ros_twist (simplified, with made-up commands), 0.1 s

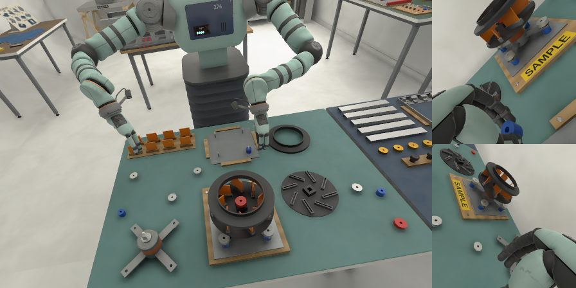R 527 -327 176, 0 0 -100, 87 50 0, 40, tips 13 13 104, 18 65 105, 4 66 105. L 514 95 76, 0 0 -100, -100 -9 0, 13, tips 13 -26 105, 20 -51 105, 5 -53 105. Base. Camera 1098 -89 644, -74 3 -67, 13 99 -10

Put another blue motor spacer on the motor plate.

right_twist: {linear: {x: 0.000, y: 0.000, z: 0.000}, angular: {x: 0.00, y: 0.00, z: 0.00}}
right_gripper: {position: 0.040}
right_thumb: {thumb_x: 0.000, thumb_y: 0.000, thumb_z: 0.000}
right_index: {index_x: 0.000, index_y: 0.000, index_z: 0.000}
right_middle: {middle_x: 0.000, middle_y: 0.000, middle_z: 0.000}
left_twist: {linear: {x: -0.072, y: -0.273, z: 0.028}, angular: {x: -0.08, y: -0.07, z: -0.17}}
left_gripper: {position: 0.000}
left_thumb: {thumb_x: 0.000, thumb_y: 0.000, thumb_z: 0.000}
left_index: {index_x: 0.000, index_y: 0.000, index_z: 0.000}
left_middle: {middle_x: 0.000, middle_y: 0.000, middle_z: 0.000}
cmd_vel: {linear: {x: 0.000, y: 0.000}, angular: {z: 0.00}}
